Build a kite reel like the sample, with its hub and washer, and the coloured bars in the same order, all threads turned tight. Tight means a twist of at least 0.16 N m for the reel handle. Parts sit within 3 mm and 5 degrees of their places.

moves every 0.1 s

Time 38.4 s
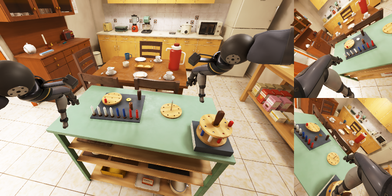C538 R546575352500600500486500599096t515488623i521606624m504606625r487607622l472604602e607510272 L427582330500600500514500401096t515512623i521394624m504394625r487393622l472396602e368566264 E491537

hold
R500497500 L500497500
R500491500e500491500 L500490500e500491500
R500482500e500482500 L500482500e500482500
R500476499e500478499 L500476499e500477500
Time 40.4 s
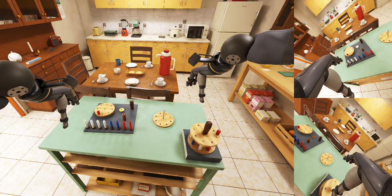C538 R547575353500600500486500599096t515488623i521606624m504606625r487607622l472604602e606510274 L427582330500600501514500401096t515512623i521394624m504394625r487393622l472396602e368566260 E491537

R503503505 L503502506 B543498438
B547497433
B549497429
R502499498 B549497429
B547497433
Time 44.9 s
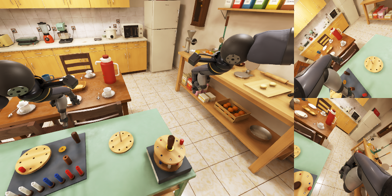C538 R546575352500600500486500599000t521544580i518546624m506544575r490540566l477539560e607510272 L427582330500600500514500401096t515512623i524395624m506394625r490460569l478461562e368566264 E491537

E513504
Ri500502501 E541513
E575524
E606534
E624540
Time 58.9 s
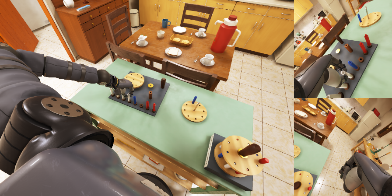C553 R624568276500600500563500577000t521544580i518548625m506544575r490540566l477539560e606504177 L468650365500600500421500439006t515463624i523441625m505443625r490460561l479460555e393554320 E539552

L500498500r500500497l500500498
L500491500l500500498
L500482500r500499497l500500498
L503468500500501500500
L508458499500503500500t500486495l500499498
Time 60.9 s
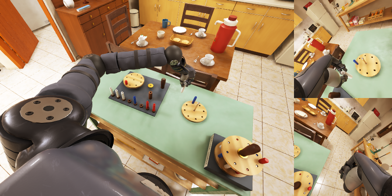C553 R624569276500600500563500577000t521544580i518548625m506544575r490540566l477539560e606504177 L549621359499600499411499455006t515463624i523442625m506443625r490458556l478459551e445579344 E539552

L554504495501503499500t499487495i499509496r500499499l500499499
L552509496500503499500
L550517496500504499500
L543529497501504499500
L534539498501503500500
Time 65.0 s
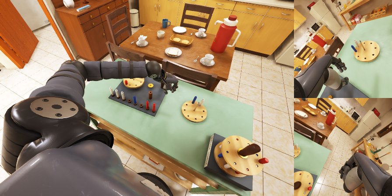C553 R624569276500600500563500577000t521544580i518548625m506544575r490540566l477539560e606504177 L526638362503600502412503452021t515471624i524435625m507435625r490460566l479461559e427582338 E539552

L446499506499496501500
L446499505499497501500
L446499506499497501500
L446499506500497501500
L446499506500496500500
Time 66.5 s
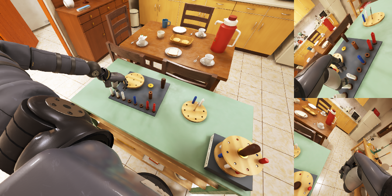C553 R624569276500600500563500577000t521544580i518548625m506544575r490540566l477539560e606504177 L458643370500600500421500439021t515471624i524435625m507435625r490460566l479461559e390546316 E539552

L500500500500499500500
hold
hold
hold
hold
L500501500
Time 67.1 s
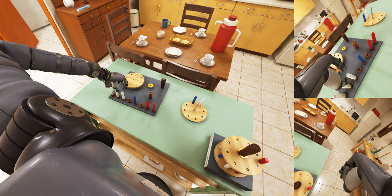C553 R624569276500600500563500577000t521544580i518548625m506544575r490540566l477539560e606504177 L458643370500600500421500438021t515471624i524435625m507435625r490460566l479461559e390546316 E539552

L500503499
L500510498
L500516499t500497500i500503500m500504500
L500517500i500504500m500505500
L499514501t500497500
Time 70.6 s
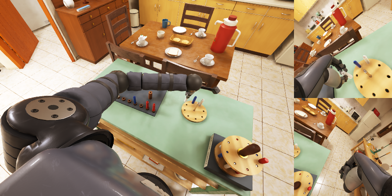C553 R624569276500600500563500577000t521544580i518548625m506544575r490540566l477539560e606504177 L558645358499600500466499406006t515464623i524443625m506444625r490457556l478458551e468594336 E539552

L508516499
L500510500500499499500
hold
hold
hold
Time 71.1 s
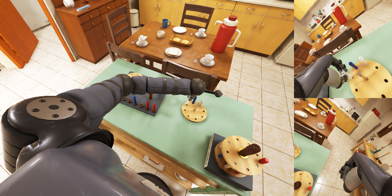C553 R624569276500600500563500577000t521544580i518548625m506544575r490540566l477539560e606504177 L561649358500600500468500405006t515464623i524443625m506444625r490457556l478458551e471596334 E539552

hold
L498502499501500499500
L497504498502500497500
L498505499
L499506500501500499500
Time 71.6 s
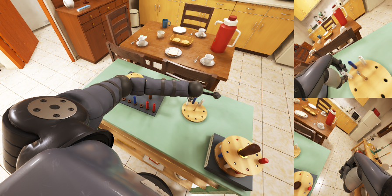C553 R624569276500600500563500577000t521544580i518548625m506544575r490540566l477539560e606504177 L560650358503600502468502405006t515464623i524443625m506444625r490457556l478458551e470597334 E539552

L499507500
L500506500
hold
hold
hold
Lt500493498i499504499m500503499
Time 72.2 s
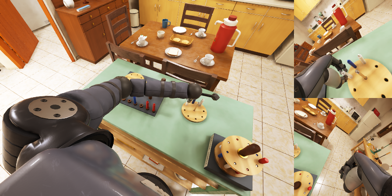C553 R624569276500600500563500577000t521544580i518548625m506544575r490540566l477539560e606504177 L560653358503600502468503405006t515464623i524443625m506444625r490457556l478458551e469598333 E539552

L500499500t501500500i500501500m500501500
L500498500t500502500i500498500m500498500
L500496500t500503500i500497500m500497500
L500491500t500503500i500496500m500496500e500494504
L499484500t500504500i500494500m500494500r500501502l500501501
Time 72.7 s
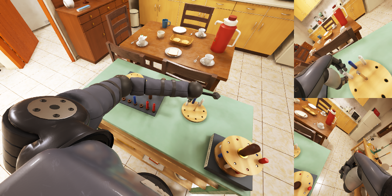C553 R624569276500600500563500577000t521544580i518548625m506544575r490540566l477539560e606504177 L560650358503600502468503405014t515468624i524439625m506440625r490457556l478458551e469597334 E539552

L492477498500503500500m500495500r500500504l501503503
L483473496500506501500m500496500r500501505l501502505
L470478494500509501500r500503505
L459486492499512501500r500503504l500500502
L452491491499513501500t500501501r500502503l500499503e445485506
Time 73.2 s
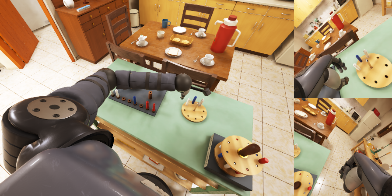C553 R624569276499600500563500577000t521544580i518548625m506544575r490540566l477539560e606504177 L545639355502600502453503412021t515471624i524435625m506435625r490460563l479461556e454592339 E539552

L450494490499513501500r500500502
L450497489499513501500r500500502l500500503
L451498489499513501500r500500502
L452499490499514501500
L453501491499515501500
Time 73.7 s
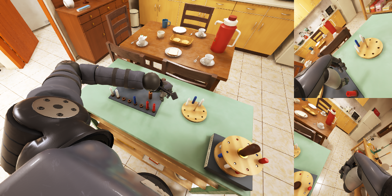C553 R624569276499600500563500577000t521544580i518548625m506544575r490540566l477539560e606504177 L518637349501600501432501427022t515472625i524435625m506435625r490460566l478461559e423581337 E539552

L459504492499511501500
L467507493499506501500
L482511496
L495513499
L501509500
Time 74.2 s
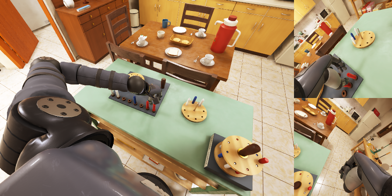C553 R624569276500600500563500577000t521544580i518548625m506544575r490540566l477539560e606504177 L507642347500600500426500432022t515472625i524435625m506435625r490460566l478461559e410574332 E539552

hold
L500500500
hold
hold
hold
hold
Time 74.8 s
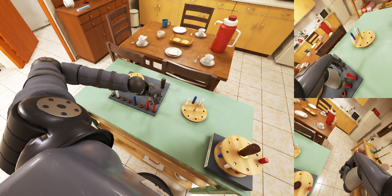C553 R624569276500600500563500577000t521544580i518548625m506544575r490540566l477539560e606504177 L507643347500600500426500432022t515472625i524435625m506435625r490460566l478461559e410574332 E539552

L500501500
L499504499
L499510499
L500516499t500495500i499504500m500504500
L500517500t500494500
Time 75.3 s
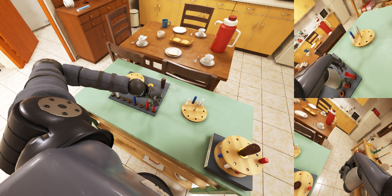C553 R624569276500600500563500577000t521544580i518548625m506544575r490540566l477539560e606504177 L507647347500600500426500432020t515471625i524436625m506436625r490460566l478461559e411576332 E539552

L500514500t500494500i500505500m500504500
L500508500t500495500i500505500m500505500
Lt500499499i500501500m501500500
Lt500493498i499503499m500503499r500499499
Lt501486495i499505498m500505497r500500497l501500498
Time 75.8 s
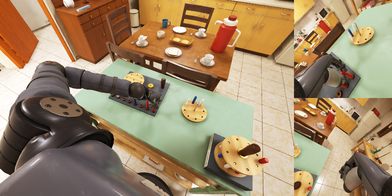C553 R624569276500600500563500577000t521544580i518548625m506544575r490540566l477539560e606504177 L507651347500600500426500432010t515465624i524441625m507440625r490460566l478461559e411578331 E539552

Lt501483494i499507497m499508497
Lr500500497l501499497
Li499507498r500500497
Lm500508497r500500497l501500498
L500498500r500500497l500500498
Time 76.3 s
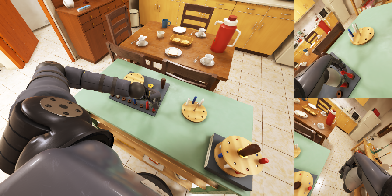C553 R624569276500600500563500577000t521544580i518548625m506544575r490540566l477539560e606504177 L507651347500600500426500432006t515462623i524442625m506441625r490460561l479460556e411578331 E539552

L500491500m500508496r500500497l500500498
L500482500e497490502
L503468500500501500500r500499498l500499498e497484504
L508457500500503500500
L519454500500503500500
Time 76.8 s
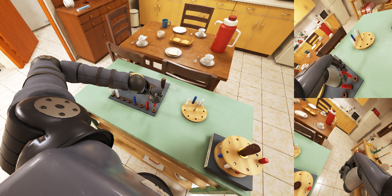C553 R624569276500600500563500577000t521544580i518548625m506544575r490540566l477539560e606504177 L508637347500600500425500434006t515462624i524442625m506441625r490459558l478459553e410572333 E539552

L530458500500503500500r499499499l500499498
L542467499500503500500
L549478500500503500500
L554487500500503500500t502486495r500499499
L555494500500503500500e556512514
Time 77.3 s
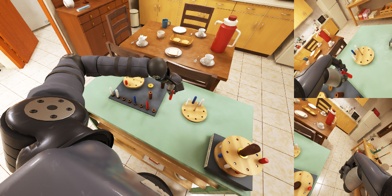C553 R624569276500600500563500577000t521544580i518548625m506544575r490540566l477539560e606504177 L531622347500600500421500438006t515462624i524442625m506441625r490458557l478458551e431578341 E539552

L555498499500502500500e556509510
L555499499500502500500e554507506
L555501499501502499500
L554504500501502499500
L553510500500503500500
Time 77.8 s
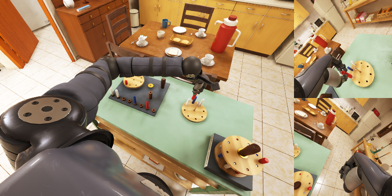C553 R624569276500600500563500577000t521544580i518548625m506544575r490540566l477539560e606504177 L561622346500600500419500442006t516462624i524442625m506441625r490458556l478458551e461582343 E539552

L551517500500503500500
L544529499501503499500
L535539500501503499500
L522545500500503499500e520515487
L511544501
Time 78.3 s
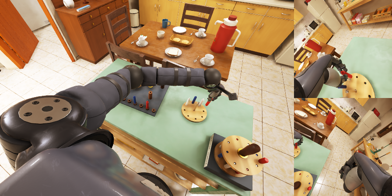C553 R624569276500600500563500577000t521544580i518548625m506544575r490540566l477539560e606504177 L583638345499600500415499447006t516462624i524442625m506441625r490458556l478458551e482587336 E539552

L503535501501501499500
L500523500
L499512500
hold
Lt501487495i498507497r500499500
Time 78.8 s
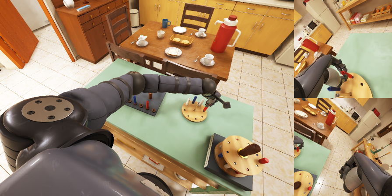C553 R624568276500600500563500577000t521544580i518548625m506544575r490540566l477539560e606504177 L584649346500600500415500447006t516462624i524442625m506441625r490458556l478458551e483592333 E539552

hold
hold
L498501499500500498500
L497503498501500496500t500491498i499504499m500505498
L498505499
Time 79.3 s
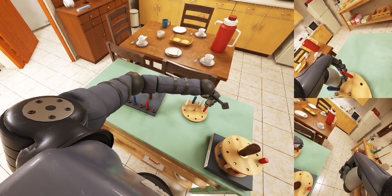C553 R624569276500600500563500577000t521544580i518548625m506544575r490540566l477539560e606504177 L584650345503600501415503448006t516463624i524442625m506441624r490457556l478458551e481593333 E539552

L499506500
L500507500500500499500
L500506500
hold
L500500500t500492497m500505498
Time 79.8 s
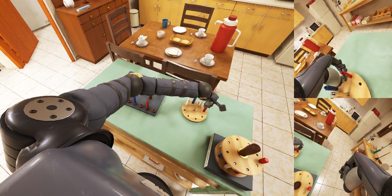C553 R624569276500600500563500577000t521544580i518548625m506544575r490540566l477539560e606504177 L584653345504600501415504447007t515463624i524442625m506441625r490457556l478458551e480595333 E539552

hold
Lt500493497
Lt500494498i499503499m500503498
Lt500498500i500501500m500501500
L500499500t500501500i500499500m500499500
L500498500t500502500i500498500m500498500
L500497500t500503500i500496500m500497500
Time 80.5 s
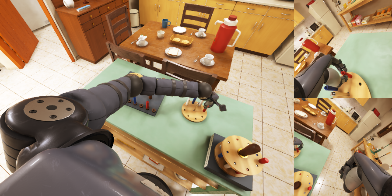C553 R624568276500600500563500577000t521544580i518548625m506544575r490540566l477539560e606504177 L584652345504600501415504447010t515465624i524441625m506440625r490457556l478458551e481595333 E539552

L500491500t500504500i500495500m500496500
L499484500t500506500i500495500m500495500r500501502l500502504
L494475501m500497500r500502506l500501503
L487469501500501501500r500501504l501502506e487485512
L473472502r500501503l500500503e474485515
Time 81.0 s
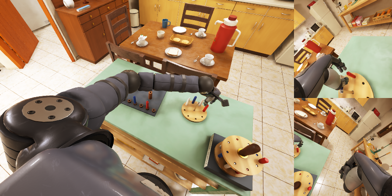C553 R624569276500600500563500577000t521544580i518548625m506544575r490540566l477539560e606504177 L581642346504600502415504448022t515471624i524435625m506434625r490459561l478460554e477591336 E539552

L459480502r500500502l500500503
L451488503499501501500l500500502
L449493503r500500502
L449497503499501501500r500500502
L449499503r500500502l501500501
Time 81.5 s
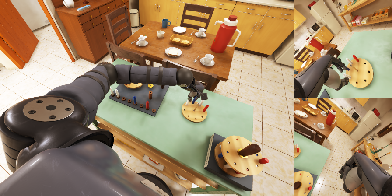C553 R624569276500600500563500577000t521544580i518548625m506544575r490540566l477539560e606504177 L556635347503600501414503449022t515472624i524435625m506434625r490459563l478460558e453587341 E539552

L449500503499501501500r500500502
L450500504e452484497
L450500504500501501500l500501501
L449500503r500501501
L449501503499501501500
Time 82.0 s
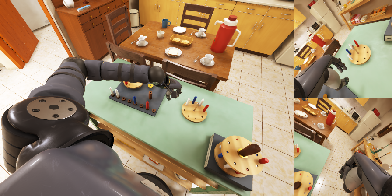C553 R624569276500600500563500577000t521544580i518548625m506544575r490540566l477539560e606504177 L528635349502600501413502450022t515472624i524435625m506434625r490459565l479461559e425579339 E539552

L450501503
L450502503499501501500
L451504503
L458508503500501501500
L468512502
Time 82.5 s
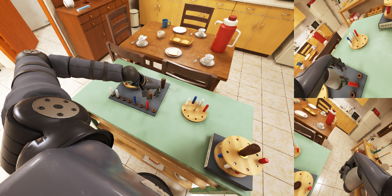C553 R624569276500600500563500577000t521544580i518548625m506544575r490540566l477539560e606504177 L502637351501600500412501452022t515472624i524435625m506434625r490460566l478461559e404566329 E539552

L483514501
L495514501
L500509500
hold
L500500500
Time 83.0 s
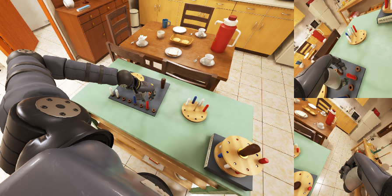C553 R624569276500600500563500577000t521544580i518548625m506544575r490540566l477539560e606504177 L497643351500600500412500452022t515472624i524435625m506434625r490460566l478461559e401565328 E539552

hold
hold
hold
L500501500
L499504500
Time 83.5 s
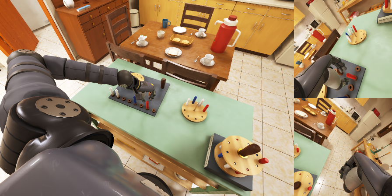C553 R624569276500600500563500577000t521544580i518548625m506544575r490540566l477539560e606504177 L497643352500600500412500452022t515472624i524435625m506434625r490460566l478461559e402565328 E539552

L499510500
L500516500t500496500i500503500m500503500
L500517499i500504500m500504500
L500514499t500496500i500504500m500504500
L500508500t500496500i500504500m500504500
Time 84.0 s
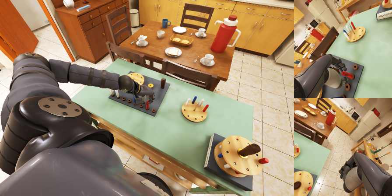C553 R624569276500600500563500577000t521544580i518548625m506544575r490540566l477539560e606504177 L497650351500600500412500452015t515468624i524439625m506438625r490460566l478461559e403568328 E539552

L500502500t500496500i500504500m500504500
Lt500496500i500504500m500504500
Li500501500m500501500
Lt501493498i499503499m500502499r500499498l500499498
Lt501489496i499505498m500504498r500500497l501500497
